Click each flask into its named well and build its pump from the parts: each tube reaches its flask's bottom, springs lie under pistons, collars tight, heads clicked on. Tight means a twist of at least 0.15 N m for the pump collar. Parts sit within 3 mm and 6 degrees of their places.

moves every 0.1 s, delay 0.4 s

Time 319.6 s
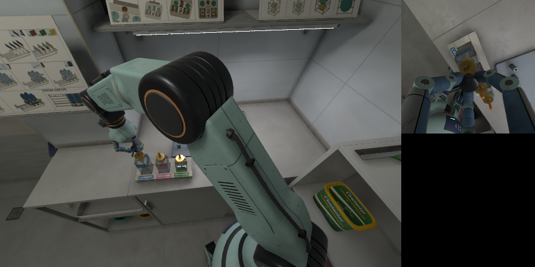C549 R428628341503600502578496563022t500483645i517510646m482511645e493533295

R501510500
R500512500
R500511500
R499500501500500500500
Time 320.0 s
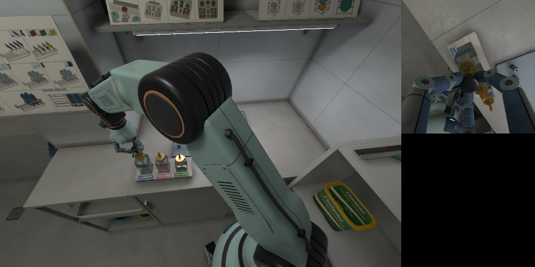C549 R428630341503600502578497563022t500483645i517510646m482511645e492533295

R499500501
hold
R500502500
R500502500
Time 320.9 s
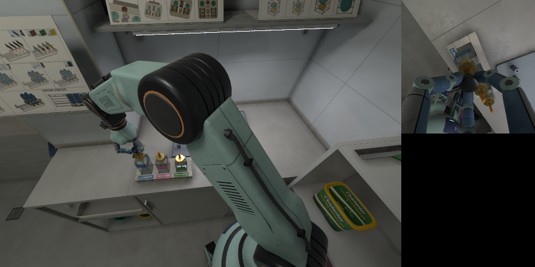C549 R428630341503600502578497563022t500483645i516510646m482511645e492533295

hold
hold
R500500500
R500501500t500522488i470482479m530483480
R500502500t500508497i489493495m511494495
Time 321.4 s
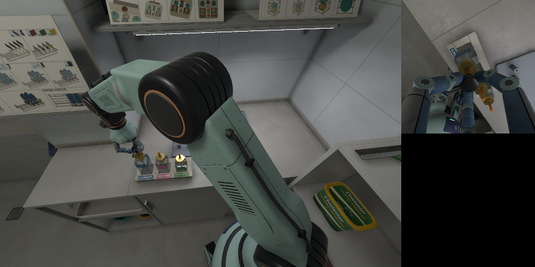C549 R428629341503600502578496563022t500483645i516510646m482511645e493533295

Rt500499500i500501500m499500500
Rt500497500i502502500m497501500
Rt500496499i503502499m496502499
Rt500493500i506503499m495503500
Rt500494501i505503500m496502501
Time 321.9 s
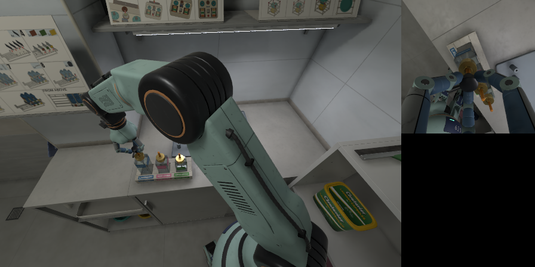C549 R428629341503600502578497563024t500481646i518510647m482511646e492533295

Rm498501501
Ri501500501
R500499500t500496500i503501500m498501500
R500492500
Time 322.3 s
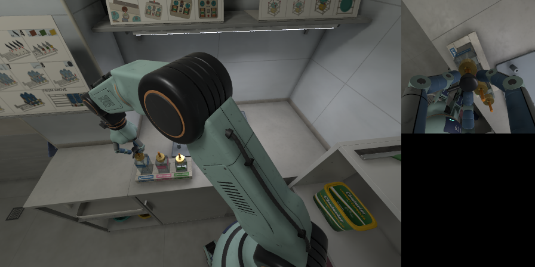C549 R428629341503600502578497563036t500475645i522513646m477514646e492533295

R501483501
R507480507i501501500
R514483515500499500500
R525489526500497500500
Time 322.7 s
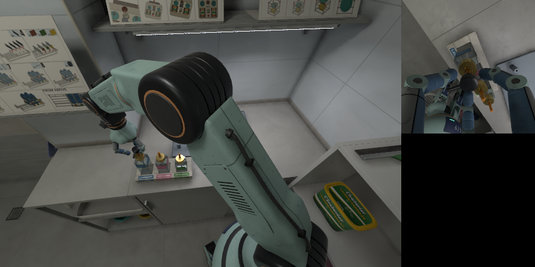C549 R428628341503600502578497563043t500470646i526515646m474515646e493533295

R534496536500495501500
R541504542501493501500
R544508545502491501500
R544512545502490501500
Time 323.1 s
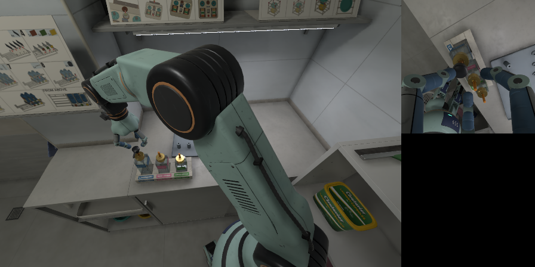C549 R434621348502600503576497564045t500469646i526515646m474515646e498530296

R544514546502490501500
R543516545502490501500
R543518545502490501500
R543520544503490501500
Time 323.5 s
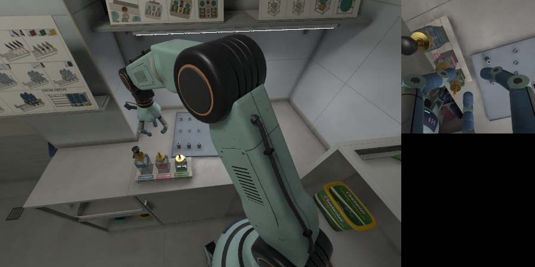C549 R453624367500600504568497574045t500469646i526515646m474515646e506530303

R543520544503490501500
R543521544503490501500
R543522544503491501500
R542523544503491501500
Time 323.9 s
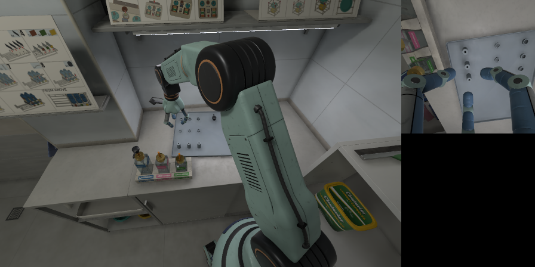C549 R472632387497600507555496583045t500469646i526515646m474515646e513534313

R542525544503490500500
R541526543503490500500
R541526542503490501500
R541528541504491501500
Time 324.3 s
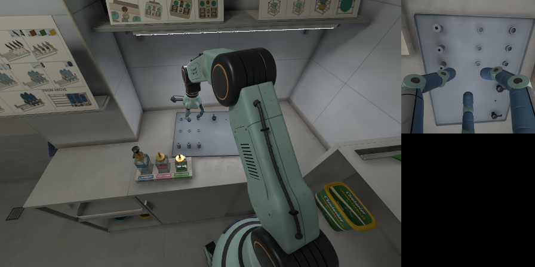C549 R492641406495599510543494590045t500469646i526515646m474515646e520543325

R540530541504491500500
R535531537503493500500
R529530531502496500500
R520526521
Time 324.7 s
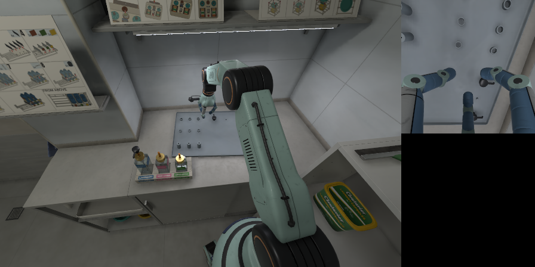C549 R512654427492599513527490596045t500469646i526515646m474515646e528559337

R511520512501499500500
R504511506
hold
hold
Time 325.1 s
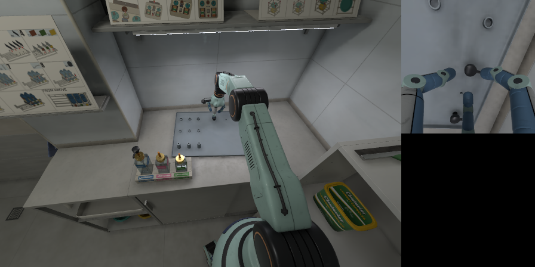C549 R523665438491599514522489597045t500469646i526515646m474515646e535580346

hold
hold
R497508501500500501500
R495515503500499501500
